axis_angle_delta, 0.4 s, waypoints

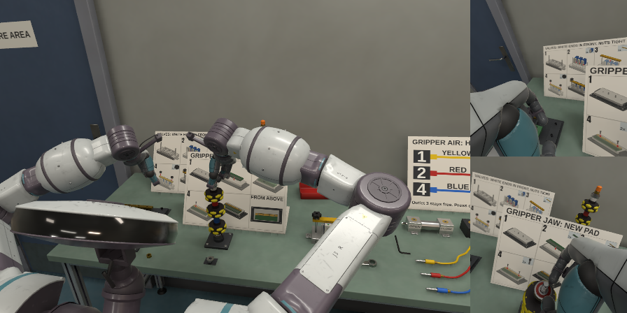R 730 -2 247, -7 29 -95, 98 -16 -12, 14, tips 25 34 133, 26 80 135, 9 56 79. L 728 229 251, 19 -23 -95, -78 -62 0, 17, tips 24 -32 133, 26 -84 136, 9 -55 93. Base. Camera -213 -333 798, 88 24 -41, 23 -97 -6

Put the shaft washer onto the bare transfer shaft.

right position: 0.4 -7.7 2.8; rotation: 0.24 -0.52 -0.82 3.8; gripper: 1.5; thumb: 0.0 -0.1 0.0; index: -0.1 0.4 0.0; middle: 0.0 -0.2 1.1
left position: -4.8 -7.6 -5.8; rotation: 0.47 0.49 0.74 8.3; gripper: 1.8; thumb: 0.0 0.0 0.0; middle: 0.0 0.0 -0.1
